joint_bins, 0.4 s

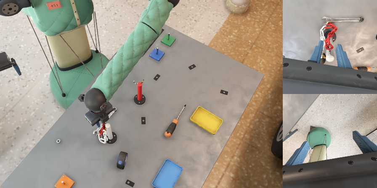R joints -6 124 21 129 124 -78 44, 526 -369 335, 0 0 -100, 0 -100 0, 110. L joints 114 14 -117 90 -66 71 80, 801 -81 157, 0 0 -100, -25 97 0, 33. Torso joints 618. Base. Camera 1349 -173 1397, -42 22 -88, 45 89 1

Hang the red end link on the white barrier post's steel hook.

128 128 128 128 128 128 128 255 130 129 129 129 129 130 128 76 128 128 128 128
